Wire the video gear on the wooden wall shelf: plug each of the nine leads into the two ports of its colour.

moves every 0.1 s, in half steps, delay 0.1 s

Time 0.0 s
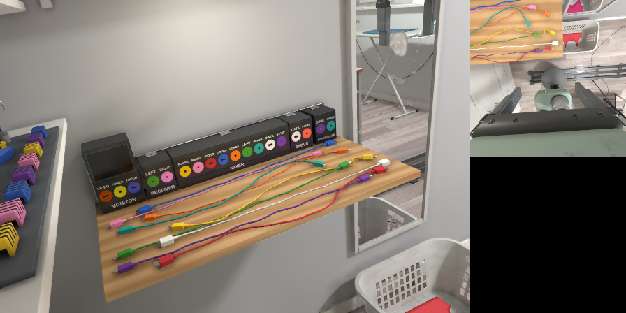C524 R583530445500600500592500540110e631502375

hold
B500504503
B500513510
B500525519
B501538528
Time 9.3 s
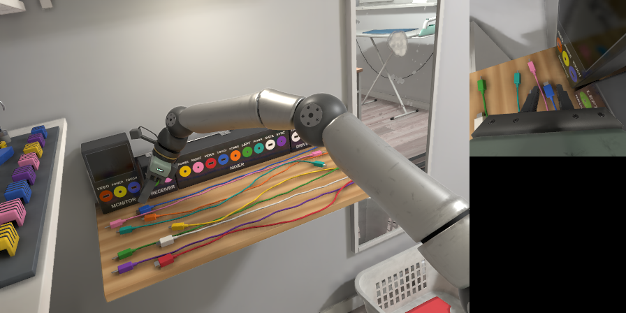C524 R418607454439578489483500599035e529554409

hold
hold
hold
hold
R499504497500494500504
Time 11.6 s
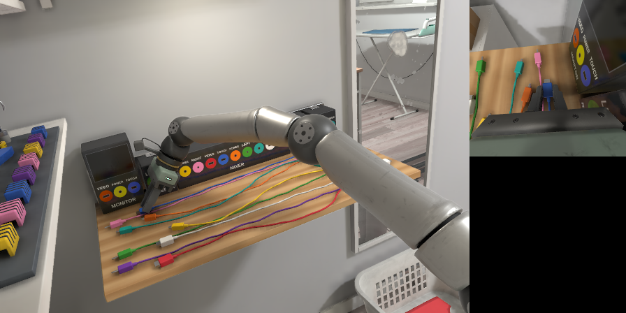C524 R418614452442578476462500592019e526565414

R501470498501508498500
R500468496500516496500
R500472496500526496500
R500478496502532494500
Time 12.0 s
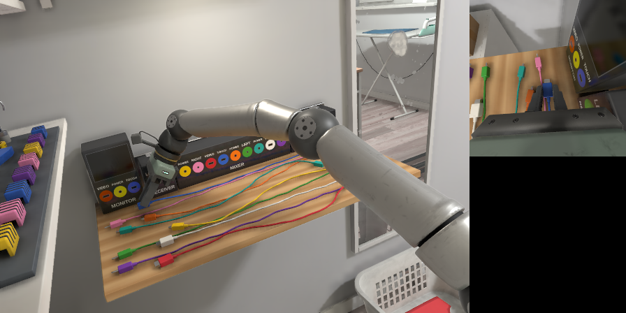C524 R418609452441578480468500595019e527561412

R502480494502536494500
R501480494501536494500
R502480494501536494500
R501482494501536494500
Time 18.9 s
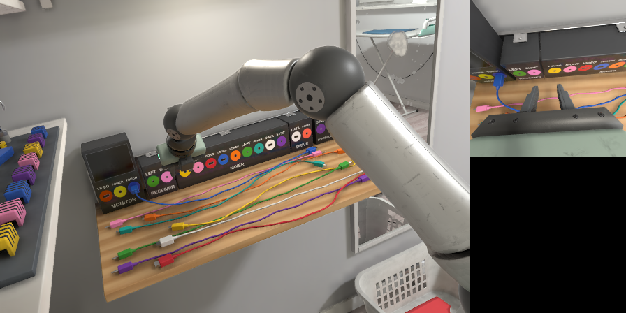C524 R448597467474576559592500539037e525528372

R596500541498498499500
R594500540496498498500
R597500542496498498500
R596500541496498498500
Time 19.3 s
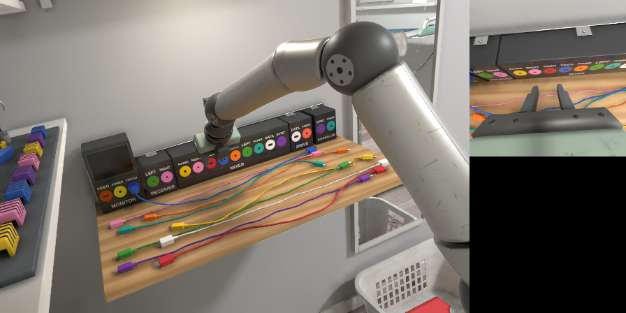C524 R469597476474578557591501541037e537522376

R596500541
R596502541498498499500
R596500541498498499500
R597500542496498498500
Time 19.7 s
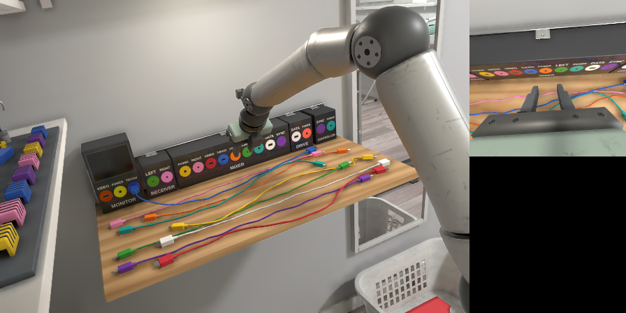C524 R491597485474579556591501542037e549519380

R596500541
R596500541498498499500
R596500541496496498500
R596500541
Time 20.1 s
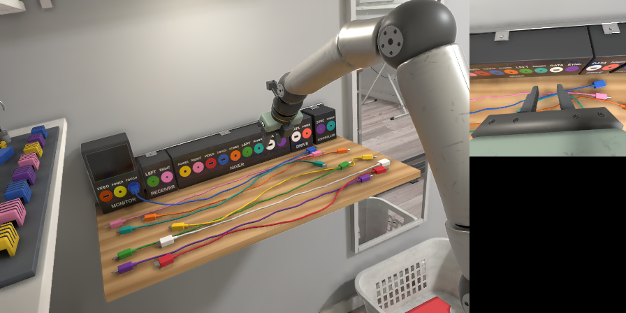C524 R512597495474580554590501544037e560519384

R594502540498498499500e551508524
R590506539499498497500e549512528
R579514539499498497500e539516530
R562524533498498499500
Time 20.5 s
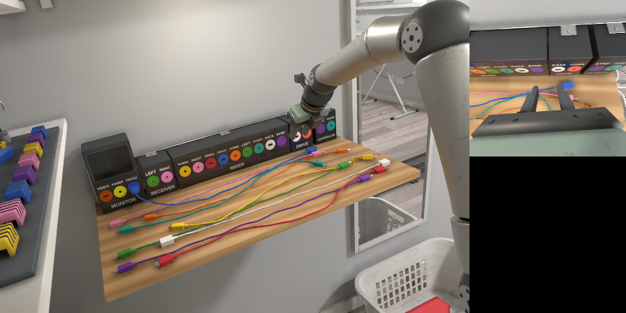C524 R532598504474581552589500545037e571520390

R542538529498498499500
R528546525496498498500
R517542521
R512530514
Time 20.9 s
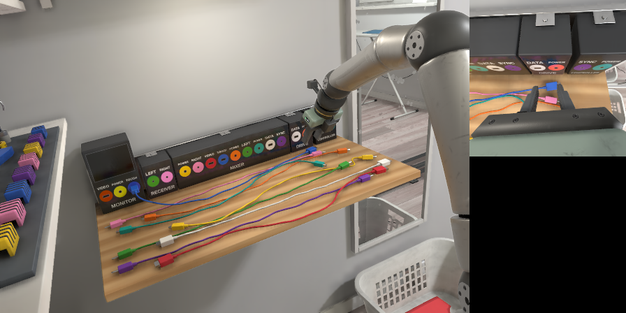C524 R541606510474583549588500547037e576525397

R504516506
hold
hold
hold
hold
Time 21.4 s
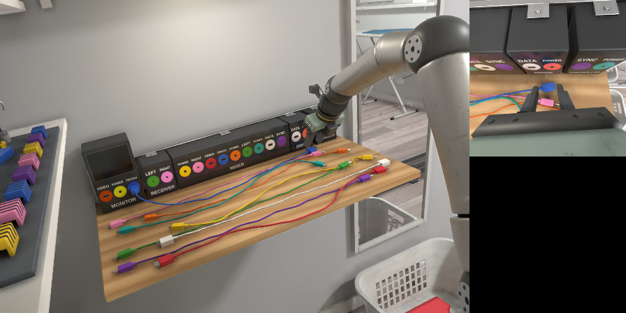C524 R542609511474583550588500547037e576527400

R500506500500496500500
R499512502500490500500
R501518503500490500500
R499520502500492500500
R499518502
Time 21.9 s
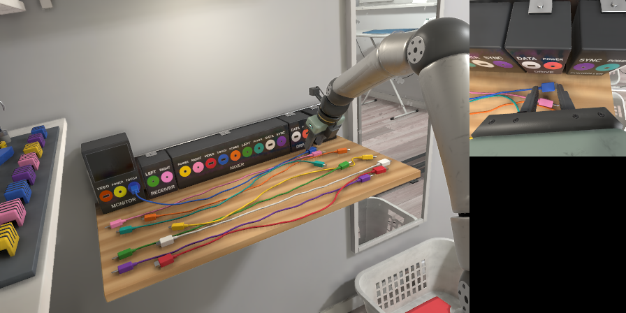C524 R542612511471583548586500551037e579528402

R499514502500498500500
R498508499
hold
hold
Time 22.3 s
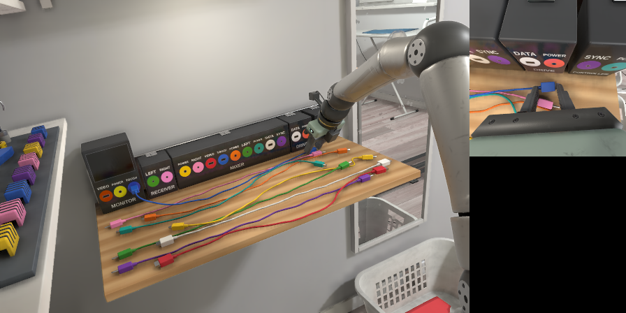C524 R542615511470583547585500553037e579530403

R500500500500500500463
hold
hold
hold
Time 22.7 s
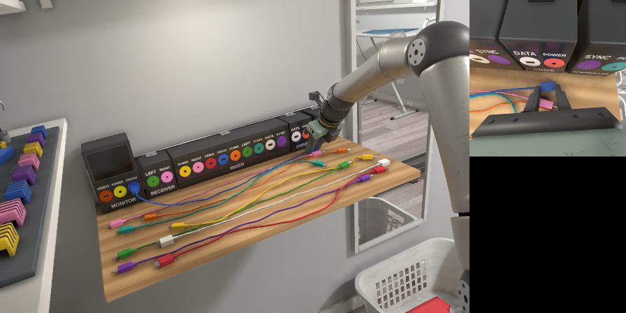C524 R542615511470583547585500553028e579530403

R501500498
R503500493
R506500485
R509500478
R512502472
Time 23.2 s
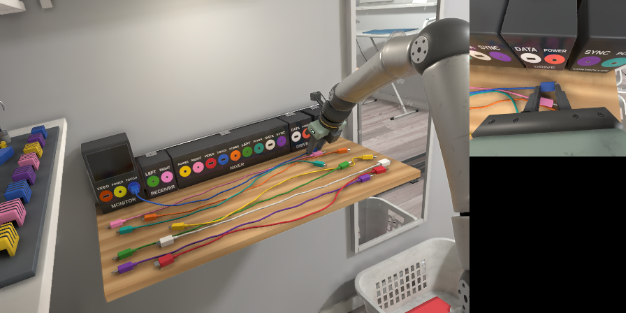C524 R542615509470583548585500553028e580529402

R513502475
R509502480498500499510
R505500489498500499509
hold
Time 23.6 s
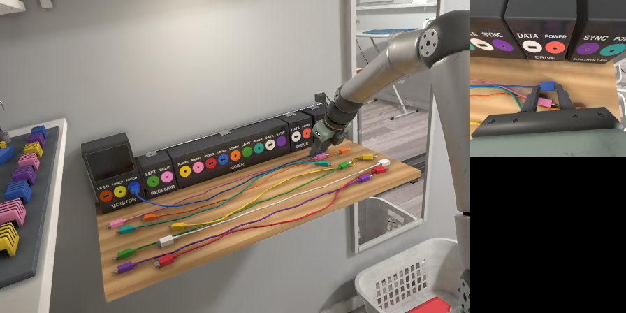C524 R545615504470583547585500553038e582526398

hold
hold
R500492500
R500482500500504500485
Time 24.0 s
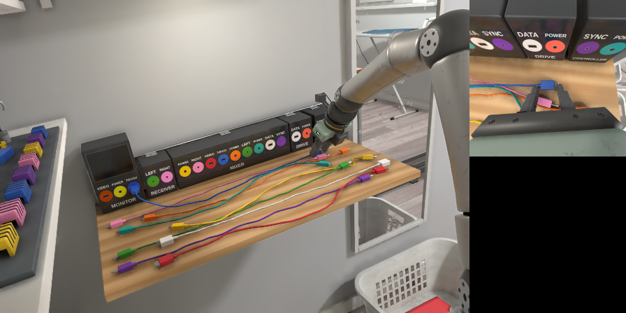C524 R545614504470583547585500553037e582526398

R499478502500512500500
R498480504500518500500
R498490504500526500500
R501496503498532499500
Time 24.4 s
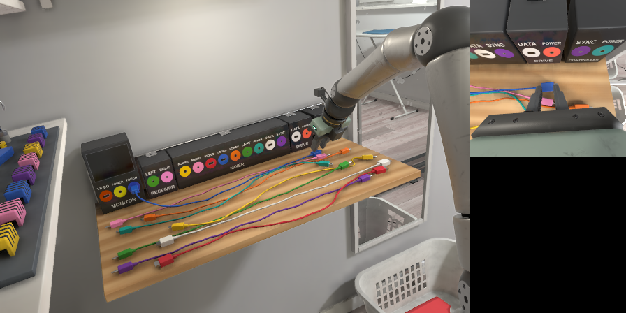C524 R545610505475583550590500544022e578524395

R499498502498536499500
R499498502498536499500
R498500504498536499500
R500500504498536499500
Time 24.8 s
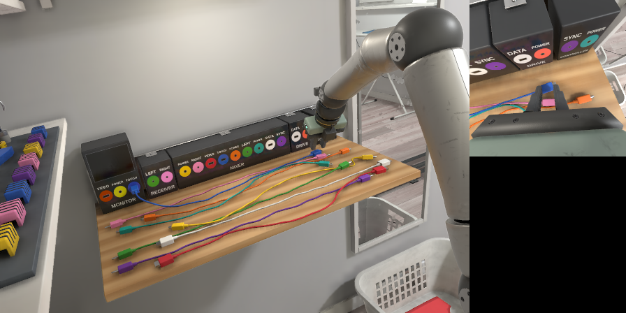C524 R545610505489584553598501518022e567523393

R501500503498536499500
R502500501498536499500
R499500502498536499500
R499500502498536499500
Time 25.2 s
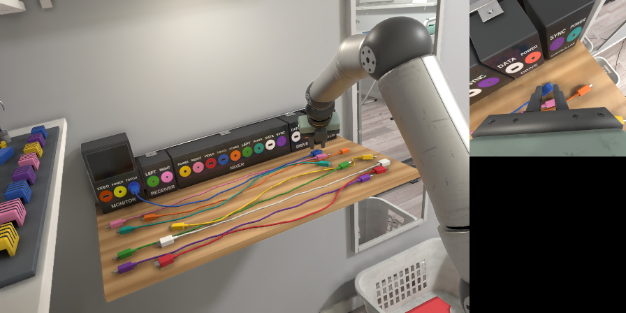C524 R545610506504585553600501491022e556524392

R499500502500536500500
R499500502500536500500
R499500502498536499500
R500500500498536499500
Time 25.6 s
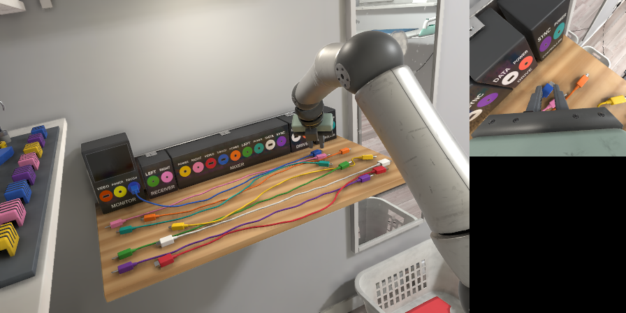C524 R545610506519585549593500464022e546528393

R500498500500536500500
R499500502499534502500
R499502502497534501500
R500500500497536501500
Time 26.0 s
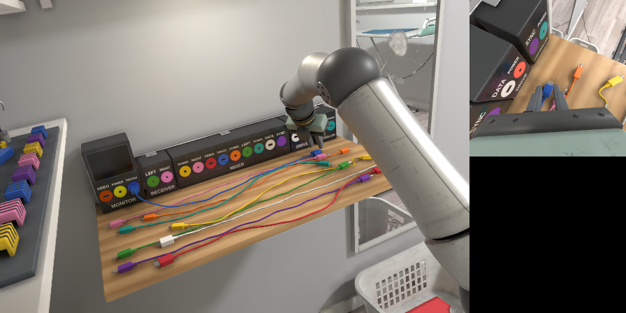C524 R545610506530586542580501440022e538533395

R498500499500536500500
R500500500500536500500
R497500501499534502500
R499500502499532502500
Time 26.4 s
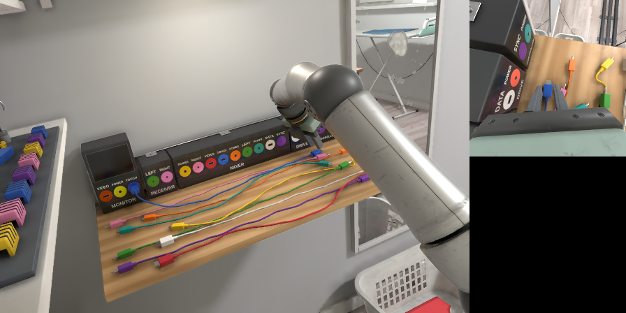C524 R544610506540586531561500421022e533540400

R500500500499528502500
R500500500498520499500
R502500501498510499500
hold
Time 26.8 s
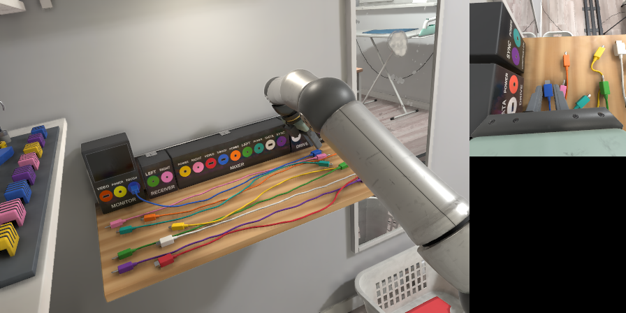C524 R544609506545587523545500411022e531546404

hold
R498500499
hold
hold
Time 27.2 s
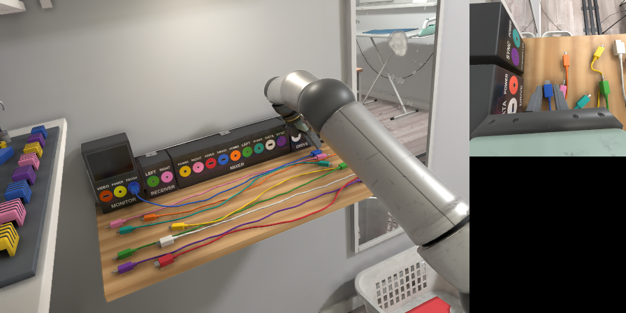C524 R544609506545587522545500411022e531546405

hold
R500508500
R498514499
R498518499500498500500
R498520499
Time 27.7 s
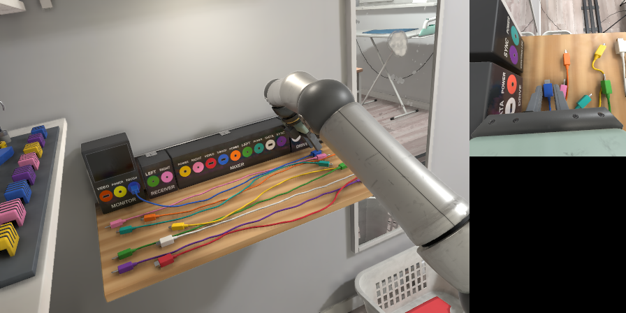C524 R544611506545587522545500411022e531547405

R500518500
R500514500
R500506500
hold
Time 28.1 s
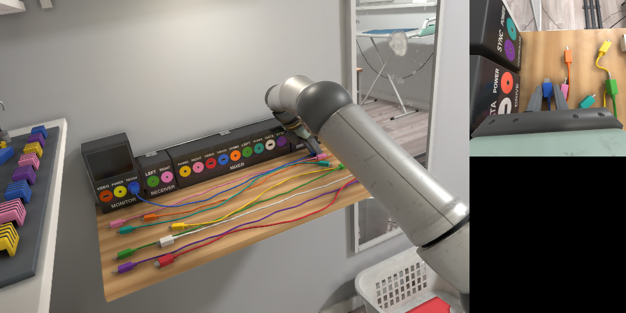C524 R544615506544587523546500411022e530547405

R500500500500500500478
hold
R500500500
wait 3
R500488500
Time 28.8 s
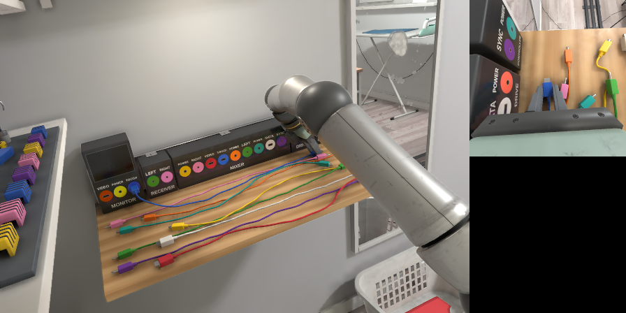C524 R544615506544587523546500411019e530548405

R496474498500496500500
R490460493502490501500
R481454489500482500500
R470450485500472500500
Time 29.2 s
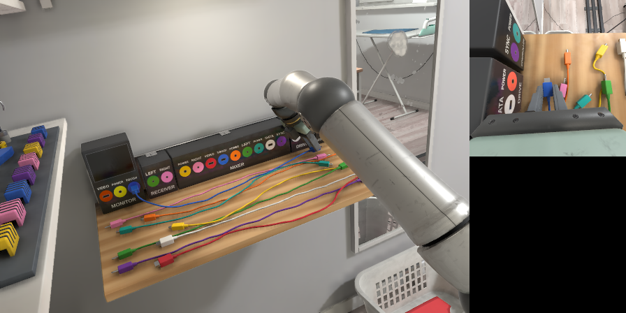C524 R543610506543587525549500413019e531545403

R463452480500466500500
R455460474500464500500
R449472472500464500500
R442486468500464500500
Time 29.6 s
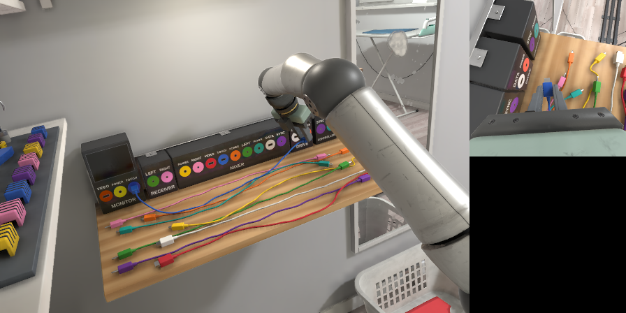C524 R535600501536587534569500427019e532535394

R439494465500462500500
R434500465500462500500
R435500463500464500500
R435500463500464500500
